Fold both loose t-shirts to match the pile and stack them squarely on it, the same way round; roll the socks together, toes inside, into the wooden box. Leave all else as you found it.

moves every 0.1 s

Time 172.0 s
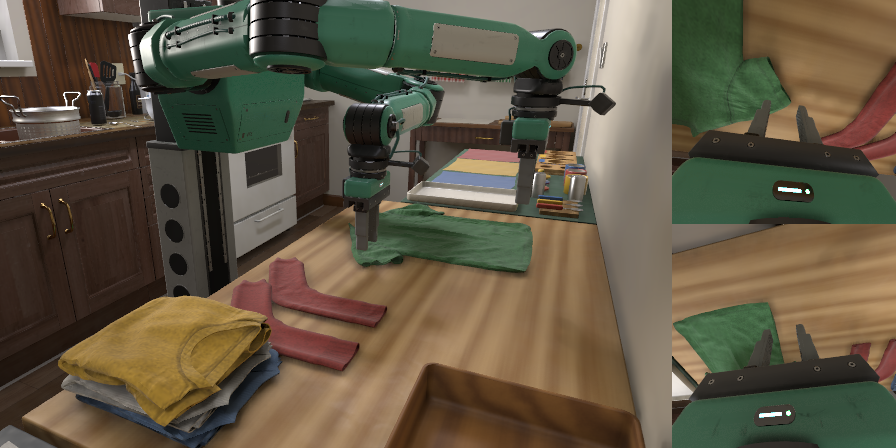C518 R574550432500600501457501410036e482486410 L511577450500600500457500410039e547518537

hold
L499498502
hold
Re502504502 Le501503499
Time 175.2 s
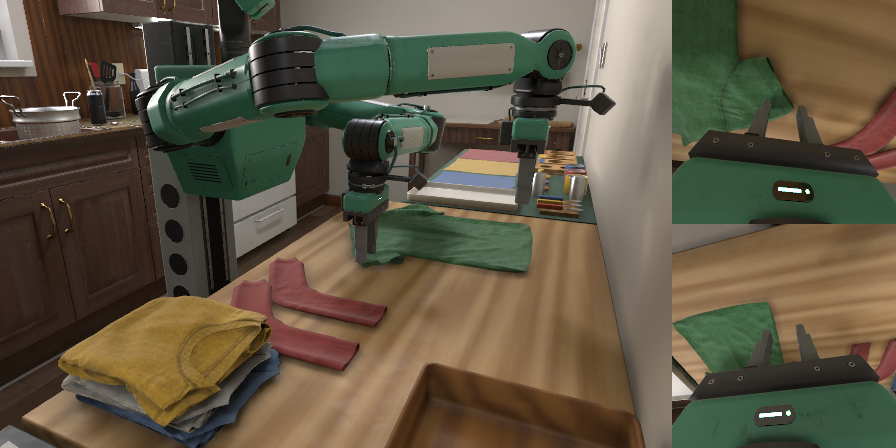C518 R574550432500600501457501410036e482501412 L511583451500600500457500410039e549535536

L500510502
L499508502
L499506502500500500497
L499504502500500500496
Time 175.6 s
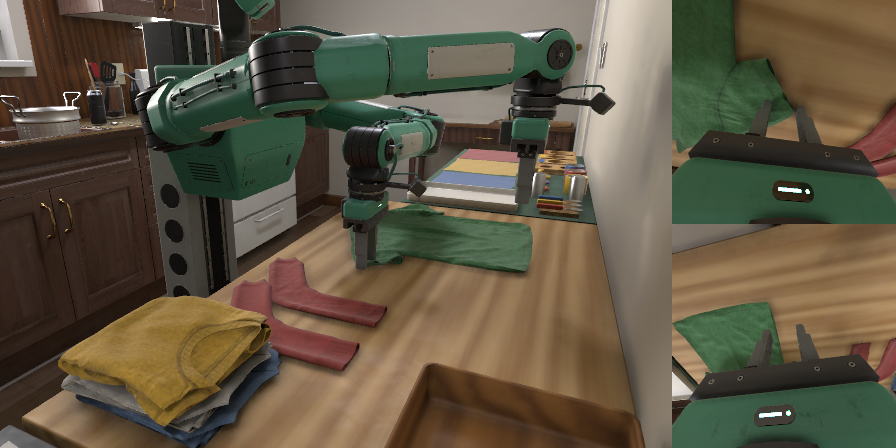C518 R574550432500600501457501410036e482501412 L511587451500600500457500410038e549537537

L499505502
L499505501500500500497
L500505502
L500505503499500501493
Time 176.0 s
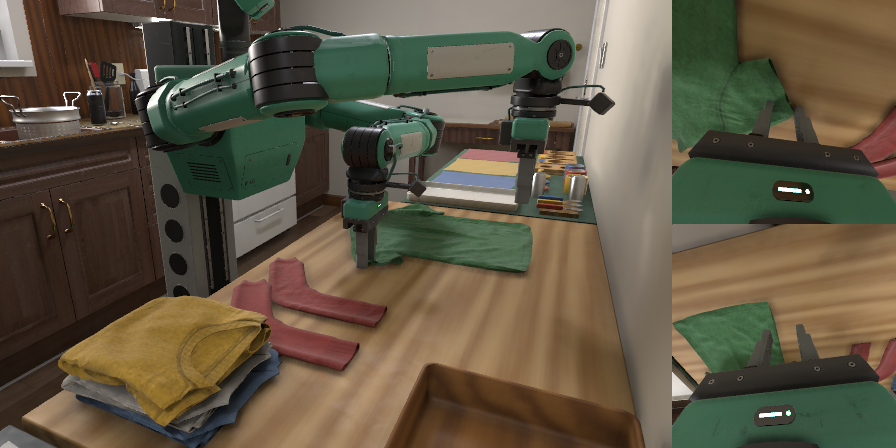C518 R574550432500600501457501410036e482501412 L511587452501600501457501410025e549536537

L501504504
L501505504499500501494
L501505505
L501505505500500500494
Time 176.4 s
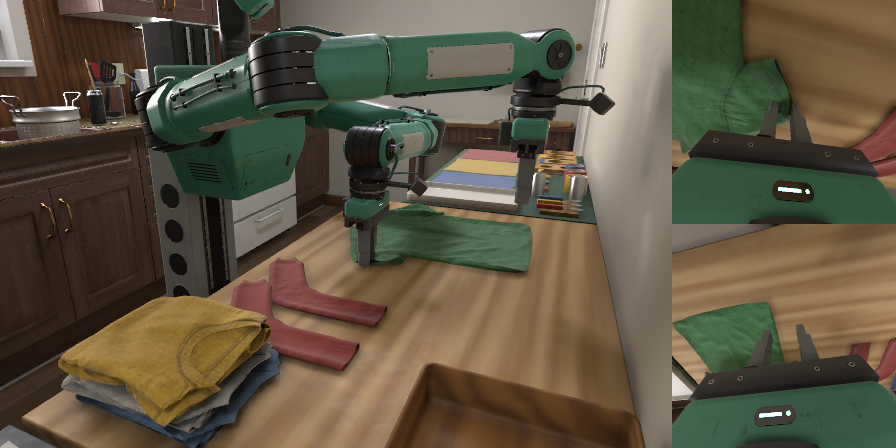C518 R574550432500600501457501410036e482501412 L511587453500600500457500410019e550537538

L501505505
L501505504500500500496
L501505505
L501505505500500500495
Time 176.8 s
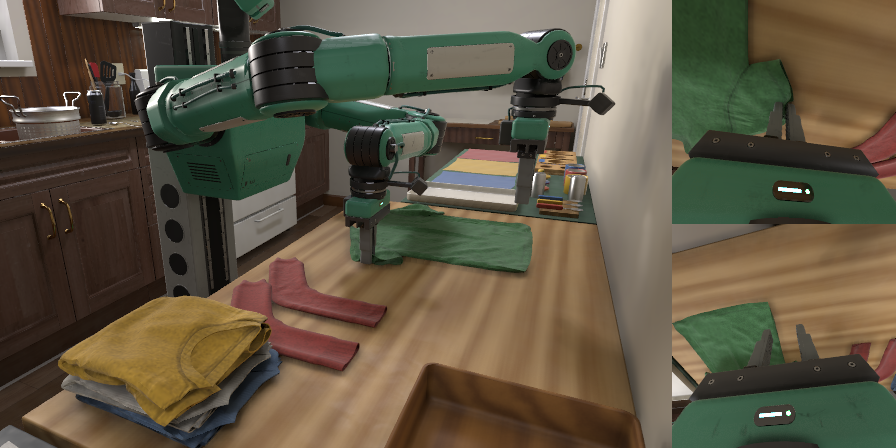C518 R574550432500600501457501410036e482501412 L512587454500600500457500410004e551537539

L501505506
L501505505
L501505504
hold
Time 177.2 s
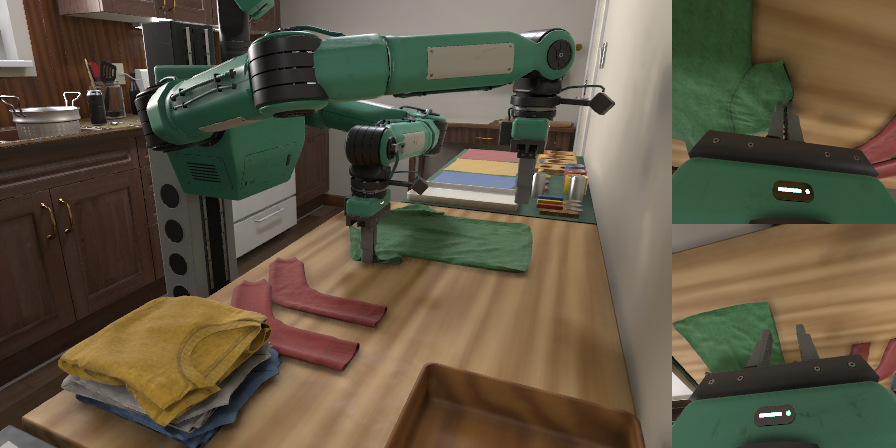C518 R574550432500600501457501410036e482501412 L512587455500600500457500410004e551537540

hold
hold
hold
R501504504 L500502503499500501500
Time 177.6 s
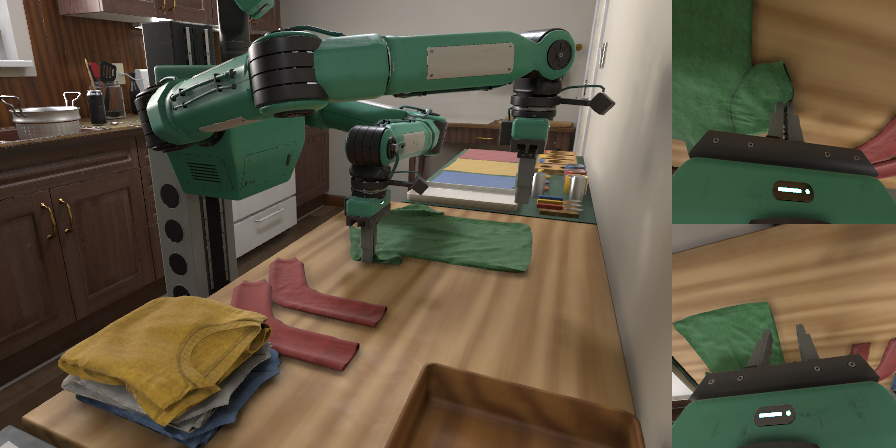C518 R574550432500600501457501410036e482501412 L512587455500600500457500410004e551537540

R501509506 L501498503498500501500
R502513507 L501495503498500501500
R502514507 L500491503497500501500
R501516508499500500500 L500489503496500501500
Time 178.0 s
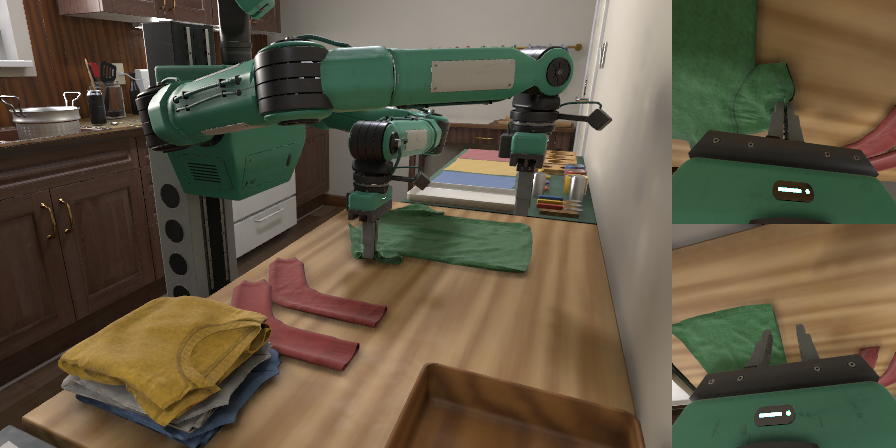C518 R575557435500600500457500410036e483503412 L513584456498600496457495410004e553537542

R501517509 L501488504496500501500
R502519510 L501489505496500502500
R503520510500500500497 L501489505496500502500
R503520510 L502489506496500502500
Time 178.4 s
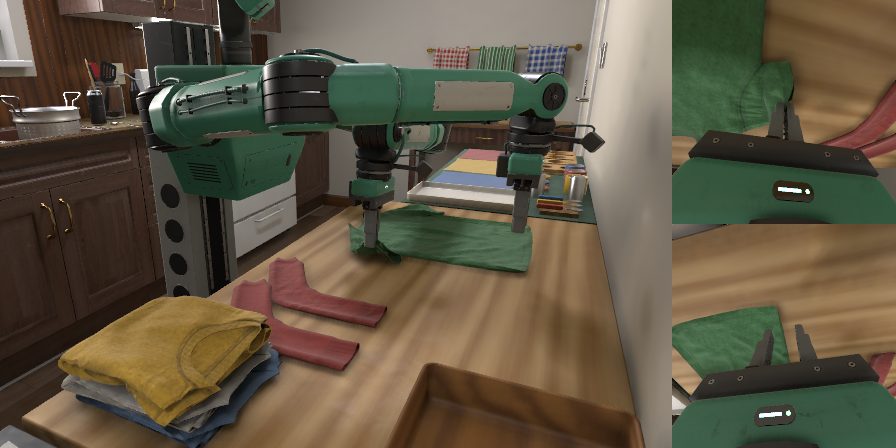C518 R576566438500600500457500410033e485507413 L513579458496599490457489410004e556537546

R503519509 L502490506495500502500
R502519509 L502491507495500503500
R502518510 L502491508495500502500
R502517509 L503492508495500502500
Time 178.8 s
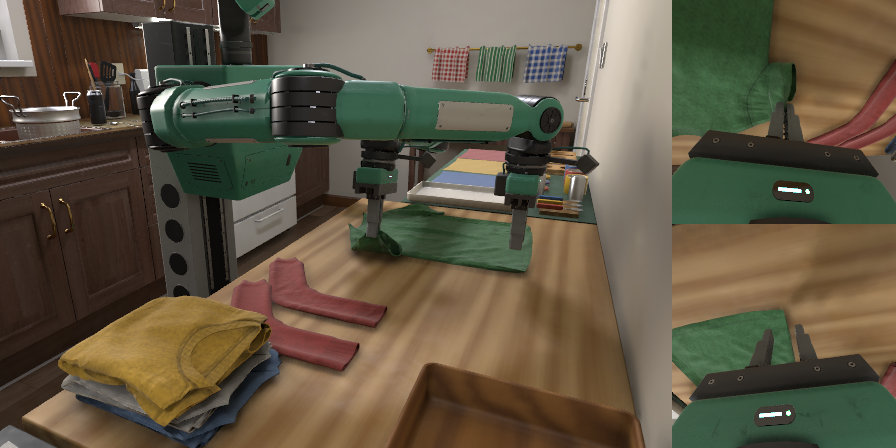C518 R577575442500600500457500410033e487512415 L515576460492598483458481411004e559537552

R502515507 L503493508496500502500
R501513506 L502495507497500502500e506500513
R501510506 L501496506497500501500
R500505504
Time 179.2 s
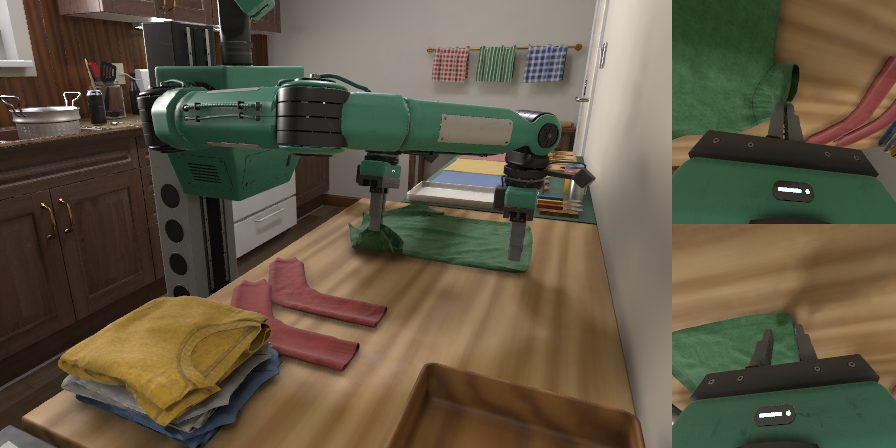C518 R578580444500600500457500409033e489515416 L516574463490597478458476412004e561537558

L500498502
hold
hold
R500500501
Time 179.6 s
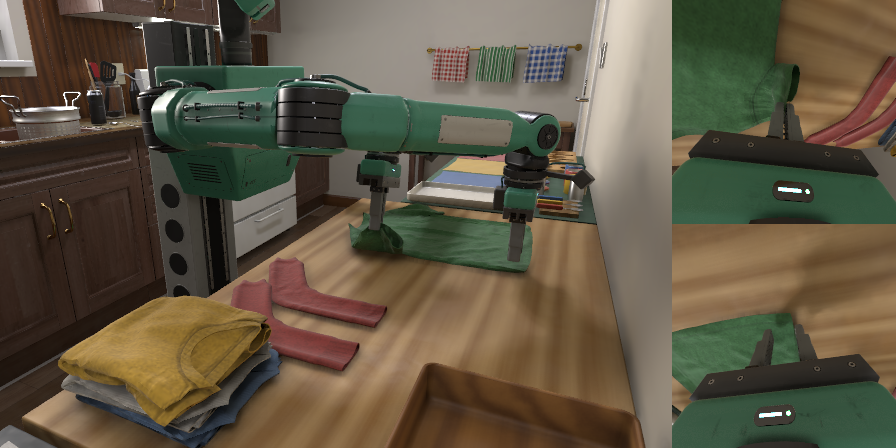C518 R578580444500600500457500410033e489515416 L516574463490597478458476412004e561537558

R500502501
R499505501
R499507500
R499509500
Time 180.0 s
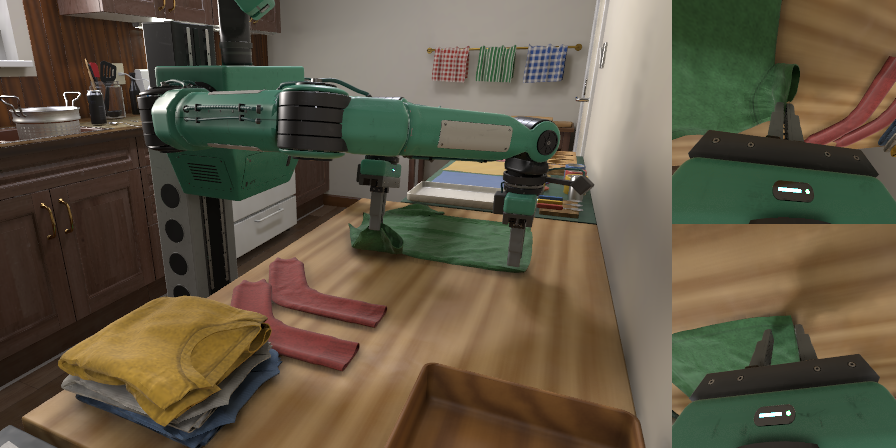C518 R578583444500600500457500410033e489517416 L516574463490597478458476412004e561537558

R499509500
R500508500
R500507500
R499505501
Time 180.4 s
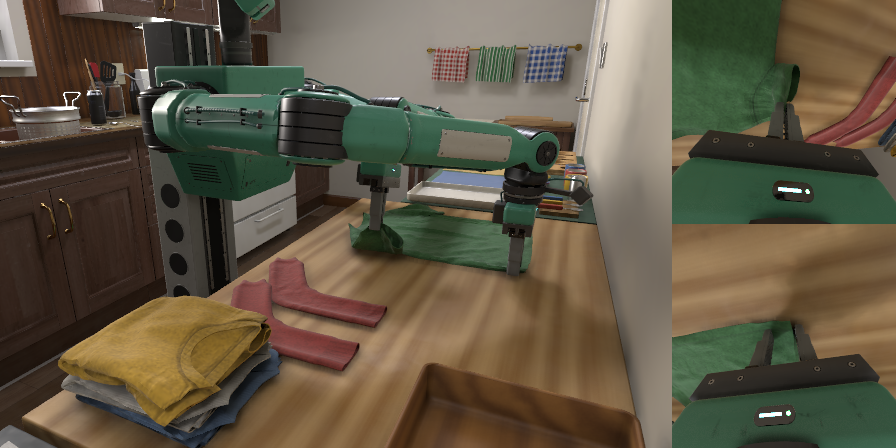C518 R579587444500600500457500410033e489519417 L516574463490597478458476412004e561537558

R499503501
hold
R499503501500500501494
R500503502
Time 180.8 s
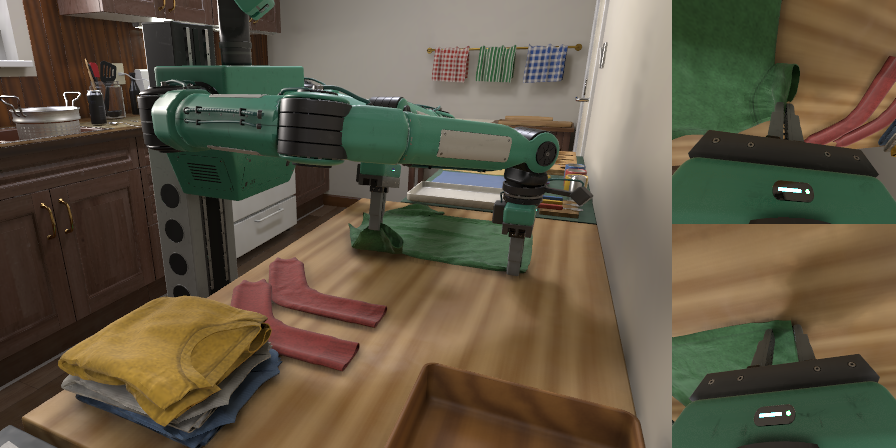C518 R579587444500600500457500410027e490519417 L516574463490597478458476412004e561537558

R500503503499500500492
R500503503
R500503504500500500495
hold
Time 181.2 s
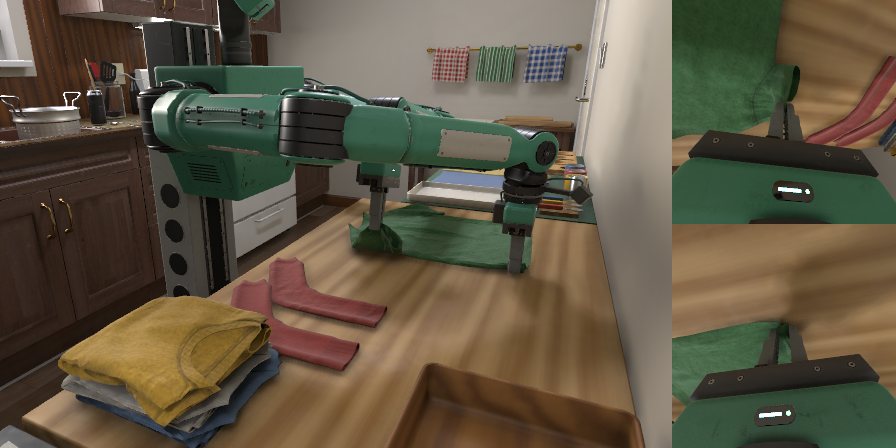C518 R579587445501600500457500410016e490519417 L516574463490597478458476412004e561537558

R500503504500500501495
R500503505
R500503505500500500497
R500503505
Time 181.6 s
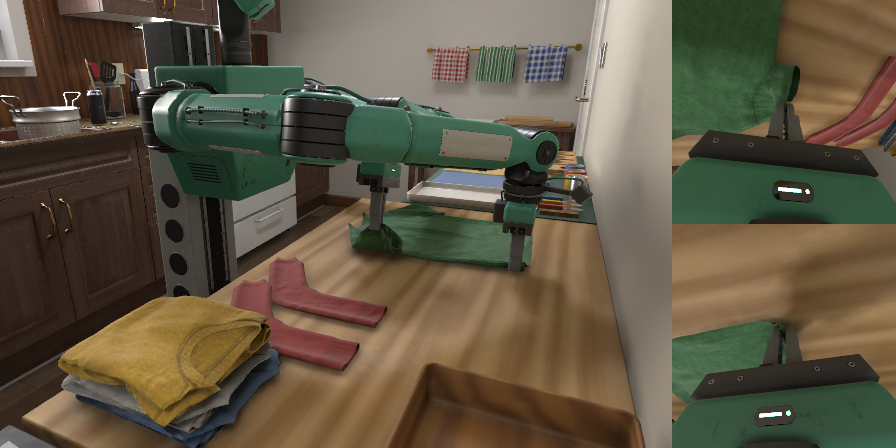C518 R580587446501600500457500410007e491519418 L516574463490597478458476412004e561537558

R500503505500500501495
R501503505
R500503504
R499503503500500500500
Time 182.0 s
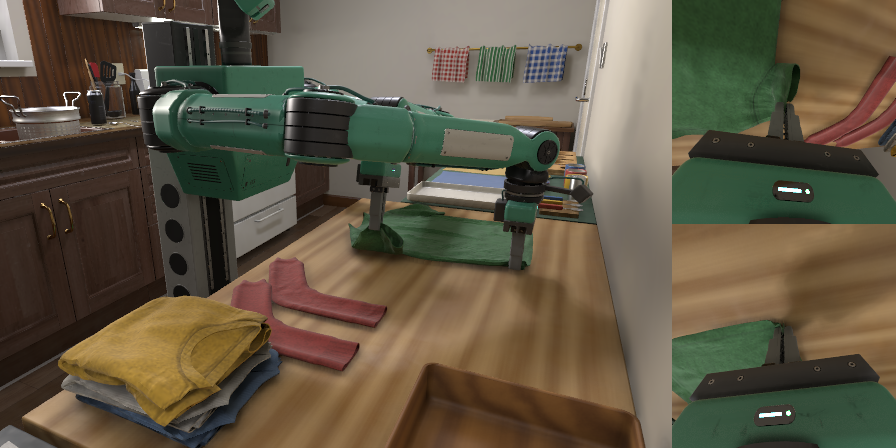C518 R580587447500600500457500410003e491519419 L516574463490597478458476412004e561537558

hold
hold
hold
hold
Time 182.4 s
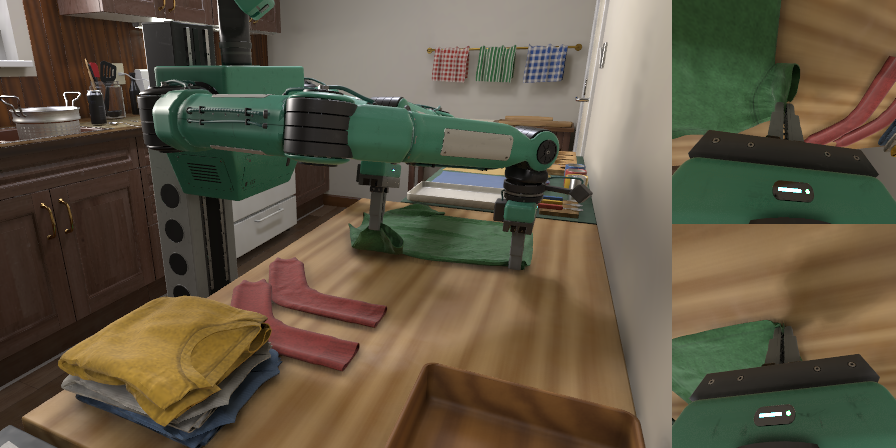C518 R580587447500600500457500410003e491519419 L516574463490597478458476412004e561537558

R499501502 L500498502499500501500
R500499503499500501500 L501496503498500501500
R500497503498500501500 L502494505498500501500
R499495503498500501500 L501494506498500501500
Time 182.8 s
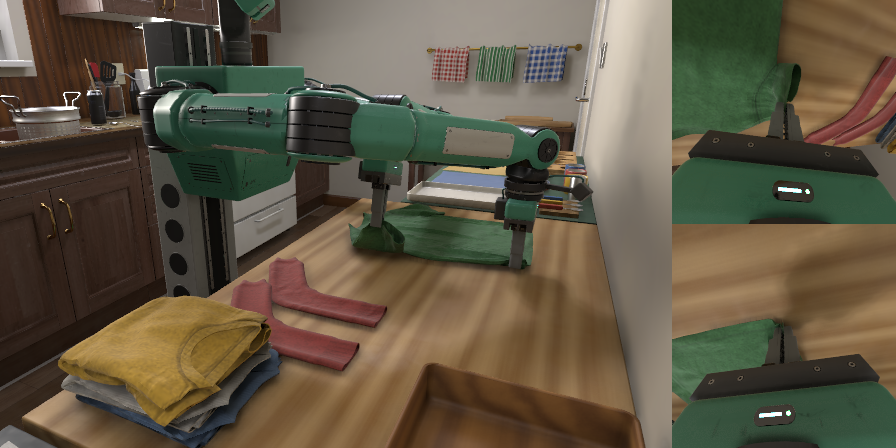C518 R580586448499600498457498410003e492519420 L517572465489596476459474413004e562538560

R499493503498500501500 L501494506498500501500
R500492503497500501500 L502494507497500501500
R501492503497500501500 L503493508497500501500
R501493504497500502500 L503494509497500501500
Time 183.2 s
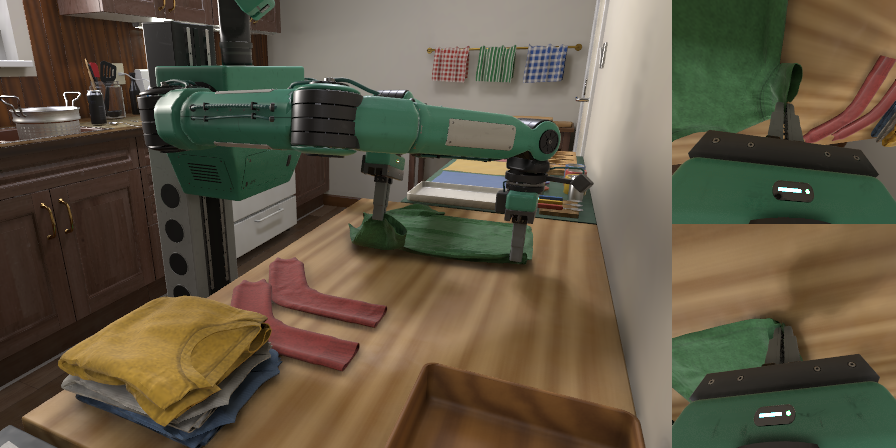C518 R581583449497600494457494410003e494517422 L518570467487595472459470414004e563538564

R500493504496500502500 L504494510497500502500
R501493505496500502500 L505494512496500502500
R501493505495500502500 L505494514496500502500
R502493506495500502500 L506494515496500502500
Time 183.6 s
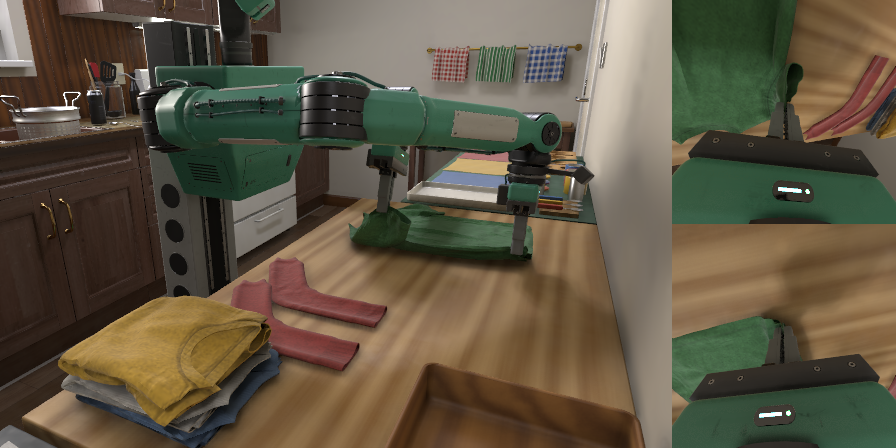C518 R582581451494599488457486411003e496514426 L521567473484593467460464416003e565540572

R502494507495500502500 L506494516496500502500
R502495506495500502500 L507496517495500502500
R502497506494500503500 L506498516495500502500
R502498506494500503500 L506500516496500502500
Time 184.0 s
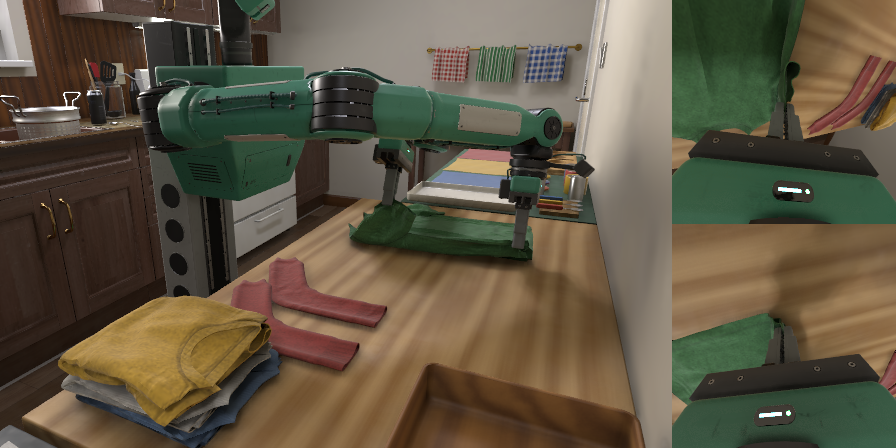C518 R583579453491598481458479412003e500513432 L524566479482590461461457418003e567542583

R502499507494500502500 L507502517496500502500
R501500507494500502500 L506504517495500502500
R502500506494500503500 L506506516495500502500
R502500506494500503500 L506508515495500502500
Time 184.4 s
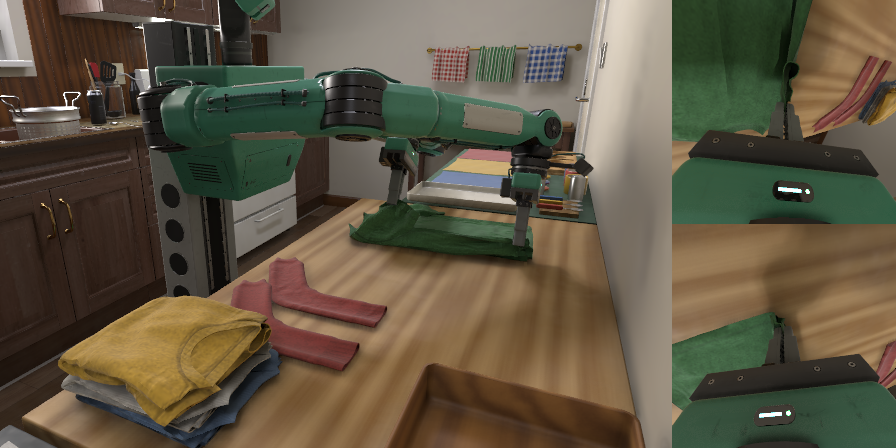C518 R584579456486595471459468415003e504513439 L527568487479586454463450422003e567547596

R501500506494500503500 L506508515495500502500
R501500505495500502500 L505508514496500502500
R501501505495500502500 L504508513496500502500
R500501504495500502500 L504509511496500502500
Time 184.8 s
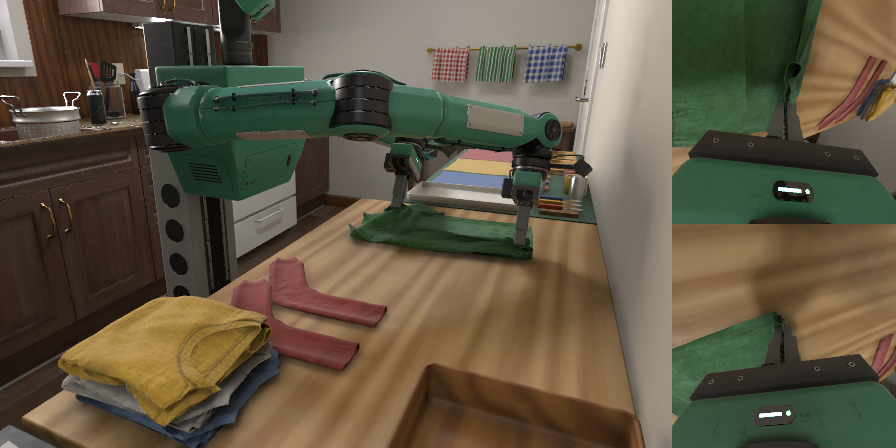C518 R585580459483592464460460417003e507514446 L530572493476582449465443426003e565552607

R500501504496500502500 L504510510496500502500
R501502503496500502500 L504509509497500501500
R500503503496500502500 L503510508497500501500
R500503503497500501500 L502510507497500501500
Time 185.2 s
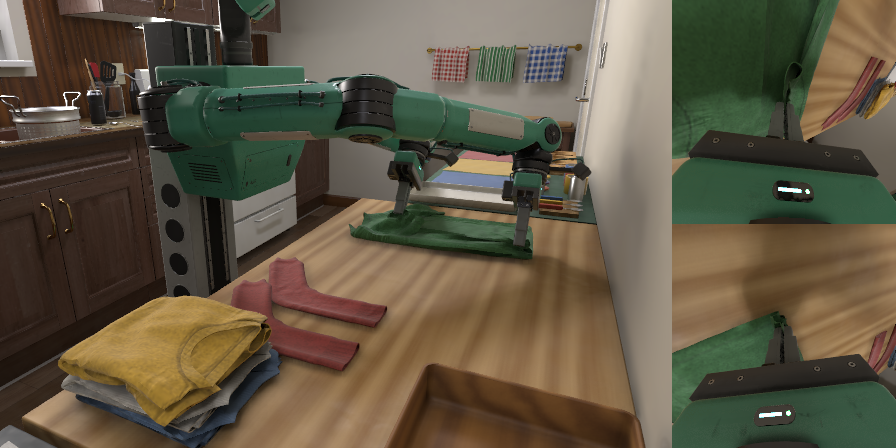C518 R586582460480589458462454420003e510515452 L532577497474579445466439428003e562556616

R500502502497500501500 L502509507498500501500
R499502501497499501500 L502509506498500501500
R499503501498499501500 L501509504498500501500
R499502501498500501500 L500508503498500501500e497502509
